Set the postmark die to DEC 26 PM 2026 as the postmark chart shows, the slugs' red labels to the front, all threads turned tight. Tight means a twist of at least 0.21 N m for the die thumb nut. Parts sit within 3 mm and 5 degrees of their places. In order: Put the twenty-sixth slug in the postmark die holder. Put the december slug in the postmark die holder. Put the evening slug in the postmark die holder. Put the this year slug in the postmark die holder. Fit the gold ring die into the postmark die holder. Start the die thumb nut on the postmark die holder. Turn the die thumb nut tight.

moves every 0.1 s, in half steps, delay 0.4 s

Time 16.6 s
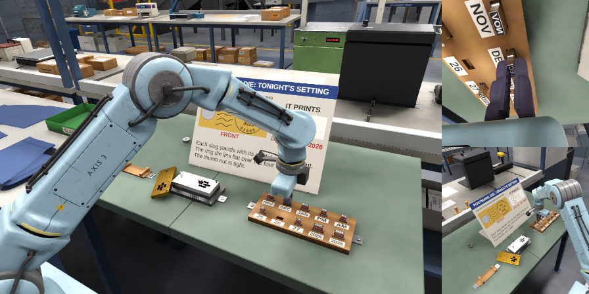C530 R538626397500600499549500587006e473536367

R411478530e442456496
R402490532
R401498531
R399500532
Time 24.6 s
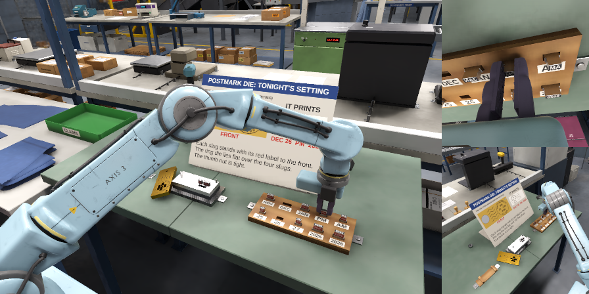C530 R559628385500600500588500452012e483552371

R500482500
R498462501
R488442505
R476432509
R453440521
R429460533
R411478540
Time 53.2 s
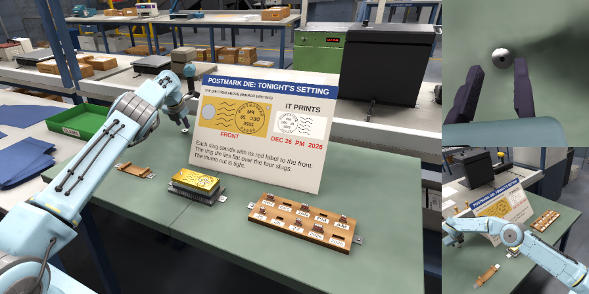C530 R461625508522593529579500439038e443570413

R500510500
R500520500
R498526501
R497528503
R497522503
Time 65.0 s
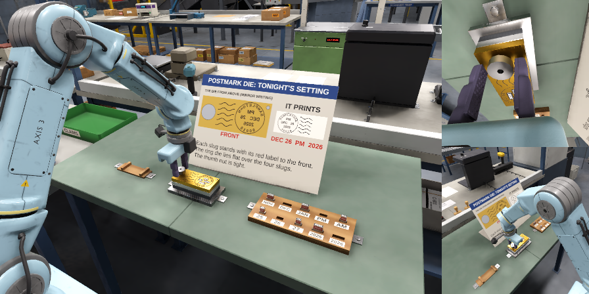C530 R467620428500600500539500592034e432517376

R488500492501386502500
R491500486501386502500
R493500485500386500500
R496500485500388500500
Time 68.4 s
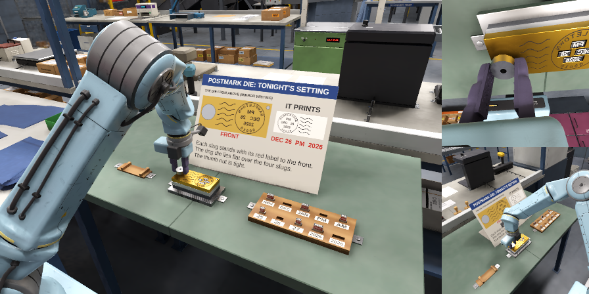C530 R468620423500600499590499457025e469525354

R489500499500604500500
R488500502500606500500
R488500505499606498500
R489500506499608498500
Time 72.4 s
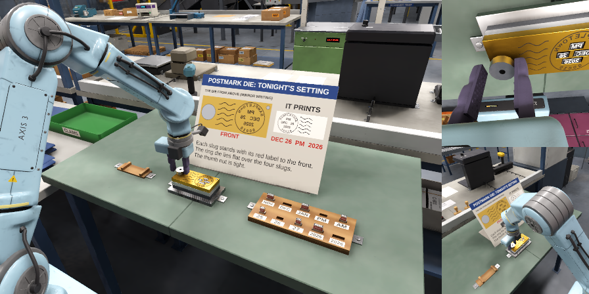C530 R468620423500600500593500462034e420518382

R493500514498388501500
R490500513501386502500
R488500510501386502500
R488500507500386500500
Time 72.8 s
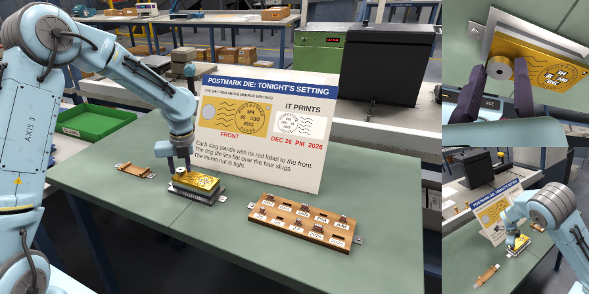C530 R469620425500600500598500520034e425518380

R485500504500386500500
R484500500498388501500e530496480
R485500497498386501500
R486500496501388502500
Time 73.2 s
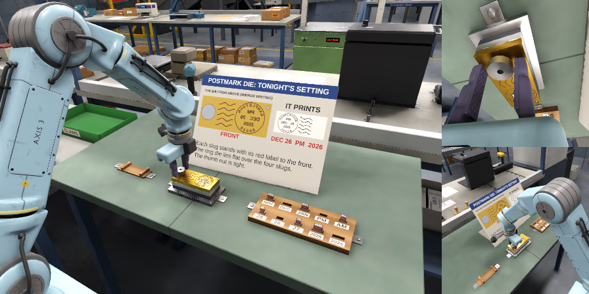C530 R467620428500600500548500588034e432517376

R486500493501388502500
R490500488500386500500
R491500486500386500500
R494500487501388502500
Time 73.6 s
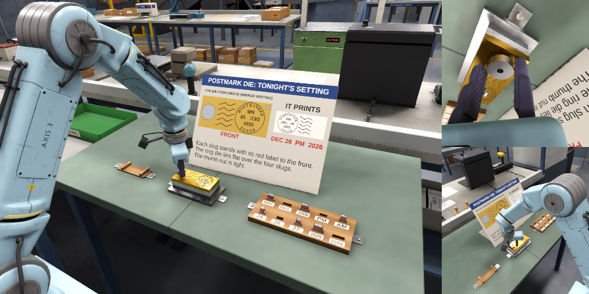C530 R464620428500600499463501593034e438516372

R498500486501388502500
R503500485500388500500
R504500486500388500500
R507502486501390502500
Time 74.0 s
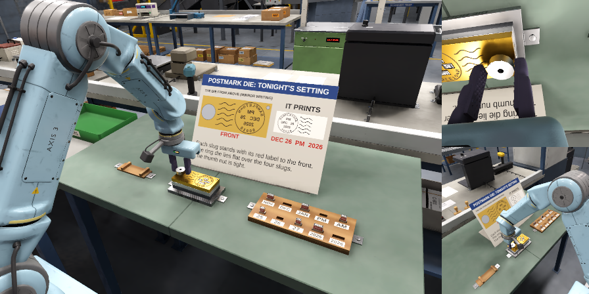C530 R462620426500600499405500531034e443516368

R511500488501392502500
R511500491500392500500
R512500495500394500500
R513500497501396502500
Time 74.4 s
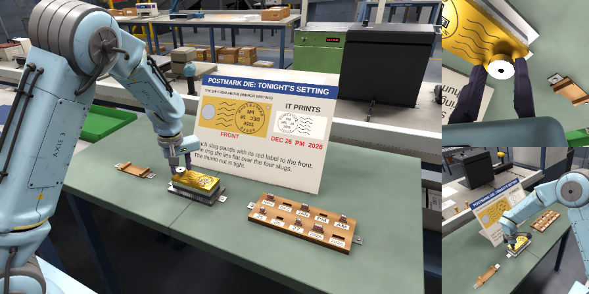C530 R462620423500600499415500448034e449516362

R516500500501396502500
R515500503500396500500
R512500505500398500500e541524487
R508500506501404502500
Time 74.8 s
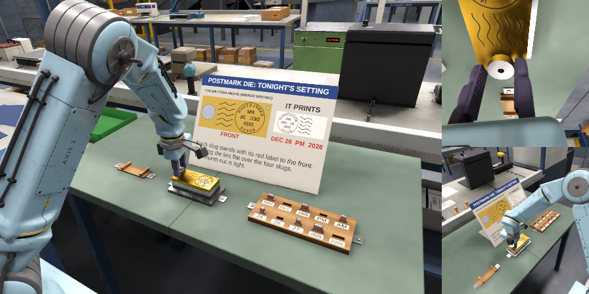C530 R464620421500600499481499402034e456518358

R508502509501416502500
R502500509500436500500
R499500506500458500486
R498500504500480500500
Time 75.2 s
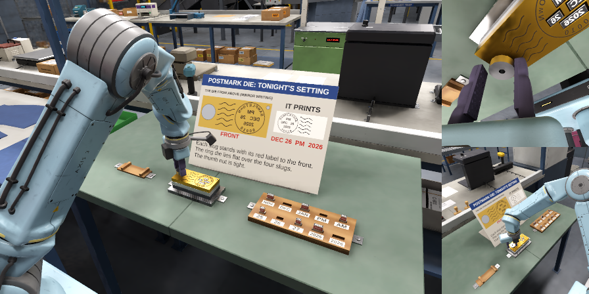C530 R467620421500600500556499417034e464522355

hold
hold
hold
hold
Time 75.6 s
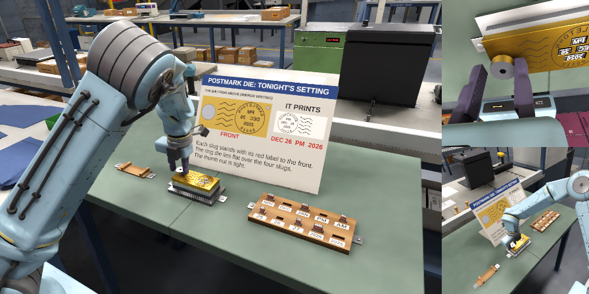C530 R468620423500600500589500455034e469525354

hold
R498500501500502500490
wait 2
R497500500500508500500
R496500498500526500500
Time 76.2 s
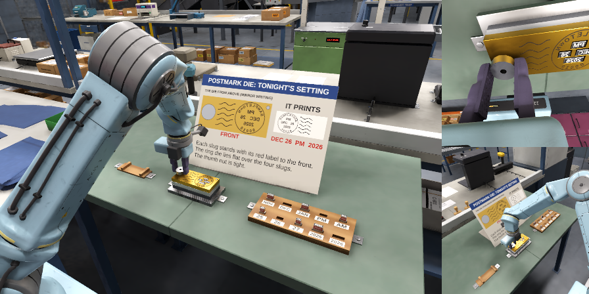C530 R468620423500600500591500458025e469525354

R495500497500548500500
R493500495500570500500
R491500495500586500500
R489500496500598500500
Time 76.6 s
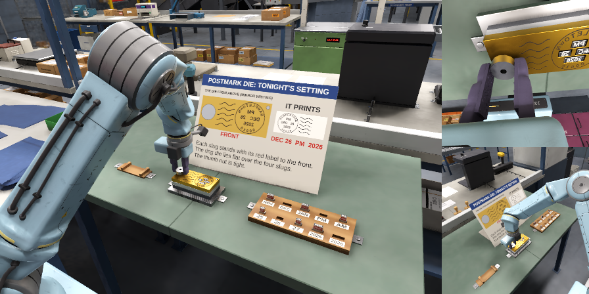C530 R468620423500600500589500455025e469525354

R489500499497604500500
R487500500497606500500
R487500503499606498500
R488500505499606498500
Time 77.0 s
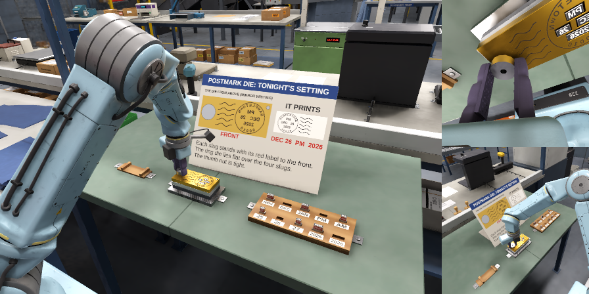C530 R467620422500600500558500418025e465522355

R489500509499606498500
R491500510499608498500e471494519
R492500512499612498500
R495500512499612498500
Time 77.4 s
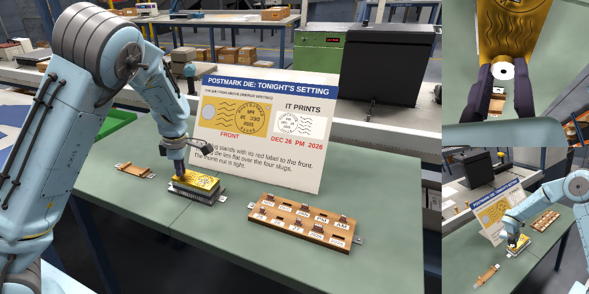C530 R465620421500600500481500402025e457518358

R499502514499614498500
R502502514499616498500
R504502515499618498500
R506502513499614498500
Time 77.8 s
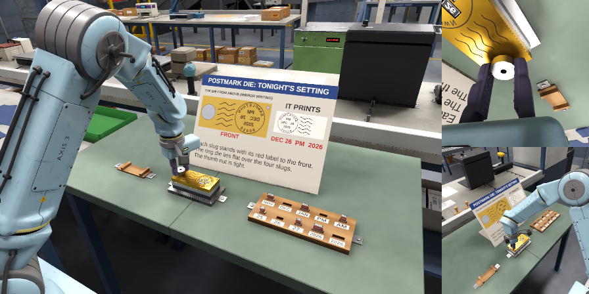C530 R463620423500600500415500447025e450516362

R509502511499616498500
R510502509499616498500
R514502507499616498500
R514502504499616498500
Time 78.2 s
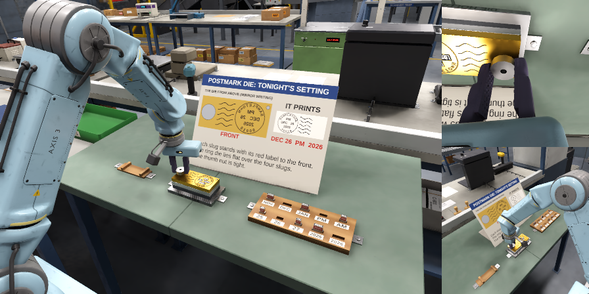C530 R462620425500600499405500531025e443516367

R514502501499616498500
R514502498499616498500
R512502495499614498500e479502515
R512502493499614498500
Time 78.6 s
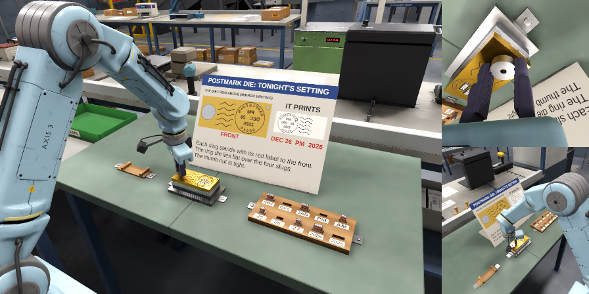C530 R464620427499600500463500593025e437516372

R509500490499614498500
R507500489497614500500
R504500489497614500500
R501500489499606498500
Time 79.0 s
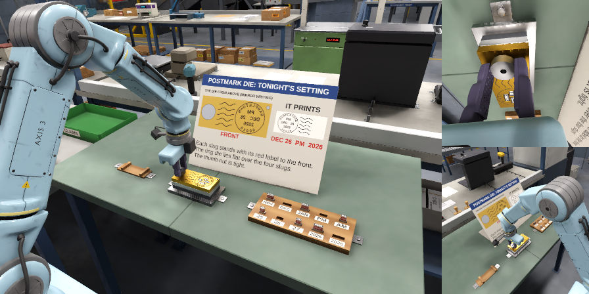C530 R467620427499600500548500588025e432517375

R499500490499596498500
R499500493499578498500
R498500494499558498500
R500500497500532500500
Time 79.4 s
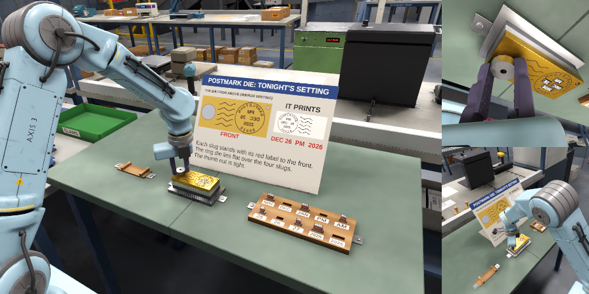C530 R468620425500600500598500519025e425517379

R500500500500512500500
hold
hold
R503500500500498500510
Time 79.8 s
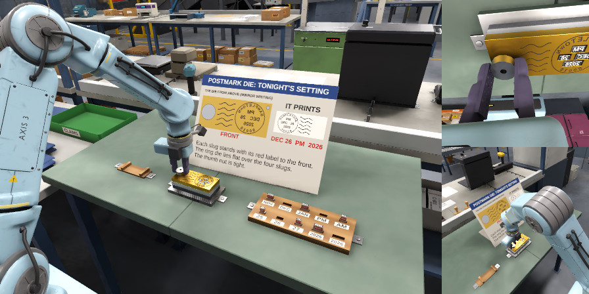C530 R468620423499600499591500459025e420518382

R503500500500496500509
R506500501500480500500
R508500504500458500500
R508500506500436500500
R508500509500416500500
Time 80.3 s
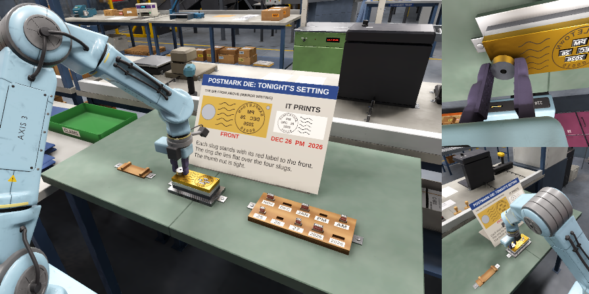C530 R468620423499600500589500454025e419519382

R500500513500398500500
R497500515500390500500e537496482
R494502515501388502500
R492500512501388502500
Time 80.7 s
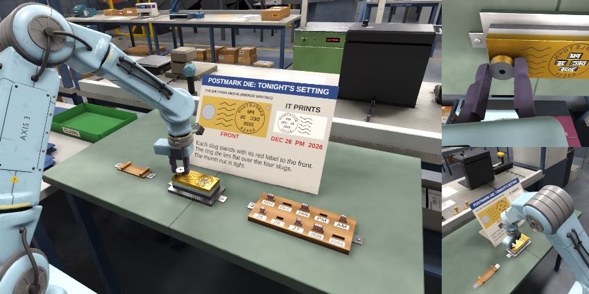C530 R469620424500600499598500481032e422518381

R488500510500386500500
R488500507500386500500
R485500504498386501500
R484500500498386501500
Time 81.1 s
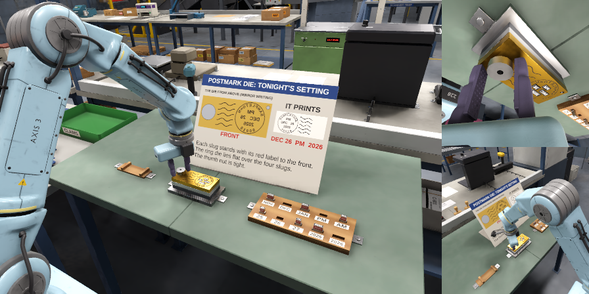C530 R469621427500600500581500559034e430517378

R485500497500386500500
R485500494501386502500
R485500492501386502500
R490500488500388500500
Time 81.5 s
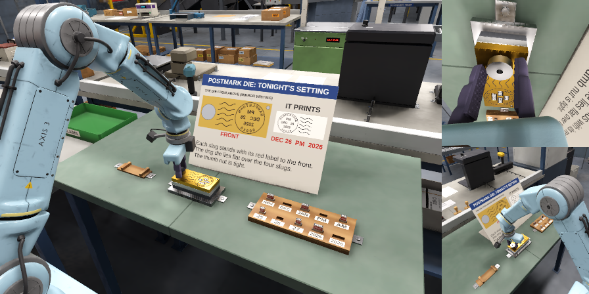C530 R466620428500600499507501600034e435517374

R493500488500386500500
R496500485500384500500
R498500486501386502500
R501500486501386502500
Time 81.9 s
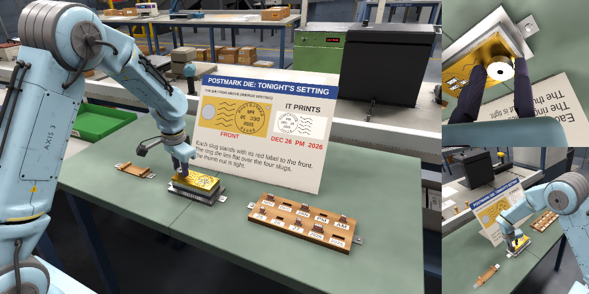C530 R462621427500600500428500569034e440516370

R506500485500388500500e538504474
R507500486500392500500
R509500490501392502500
R511500491501392502500
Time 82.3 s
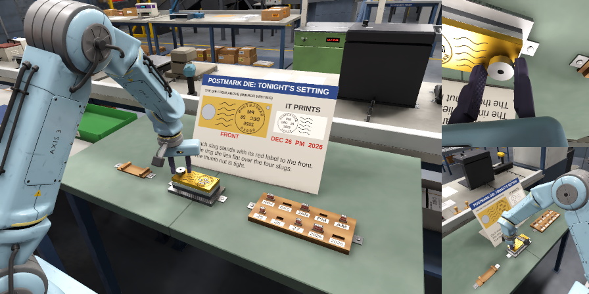C530 R461620424500600500401500489034e446516365

R513500494500394500500
R513500497500396500500
R514500501501396502500
R515500503500396503500
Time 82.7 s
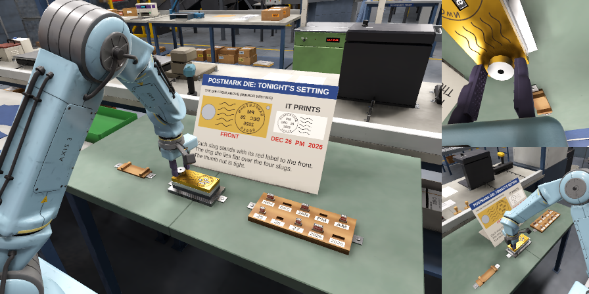C530 R463620421500600500443500418034e454517360

R512502505500400500500
R509502508500406500500
R506500508500418500500
R504500507501438502500
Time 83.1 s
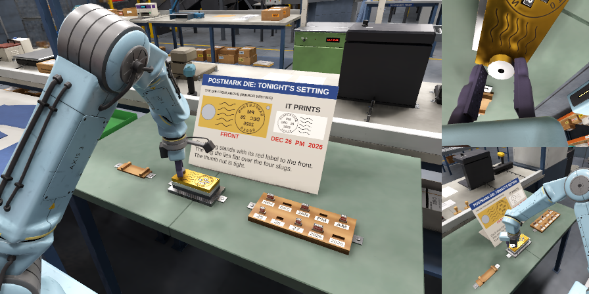C530 R466620421500600500521500402034e461520356

R499500506501460502485
R498500504500482500500
hold
hold
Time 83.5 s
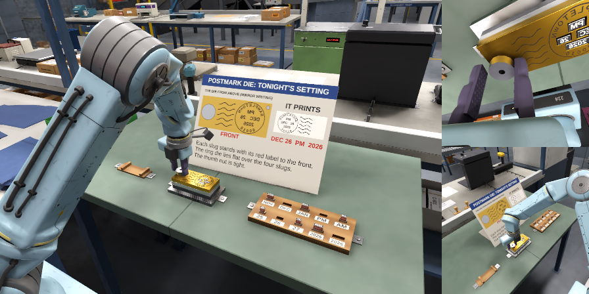C530 R468620422500600499579499439034e468524354

hold
hold
R498500501500510500490
R497500500500528500500
